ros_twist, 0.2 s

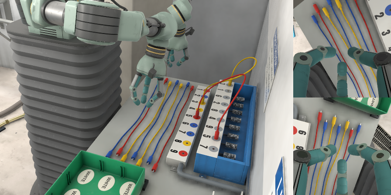R 406 -209 212, -10 -28 -96, -97 23 4, 24, tips 0 -20 146, 17 10 147, -17 10 147. L 406 168 191, -8 27 -96, 100 4 -7, 24, tips 0 20 146, 17 -10 147, -17 -10 147. Base. Camera 675 -996 730, -27 81 -52, 94 33 4

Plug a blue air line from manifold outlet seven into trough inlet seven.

right_twist: {linear: {x: -0.173, y: -0.083, z: -0.160}, angular: {x: -0.26, y: 0.29, z: 1.10}}
right_gripper: {position: 0.024}
right_thumb: {thumb_x: 0.000, thumb_y: 0.000, thumb_z: 0.000}
right_index: {index_x: 0.000, index_y: 0.000, index_z: 0.000}
right_middle: {middle_x: 0.000, middle_y: 0.000, middle_z: 0.000}
left_twist: {linear: {x: -0.174, y: 0.199, z: -0.124}, angular: {x: 0.28, y: 0.21, z: -0.83}}
left_gripper: {position: 0.024}
left_thumb: {thumb_x: 0.000, thumb_y: 0.000, thumb_z: 0.000}
left_index: {index_x: 0.000, index_y: 0.000, index_z: 0.000}
left_middle: {middle_x: 0.000, middle_y: 0.000, middle_z: 0.000}
cmd_vel: {linear: {x: 0.000, y: 0.000}, angular: {z: 0.00}}
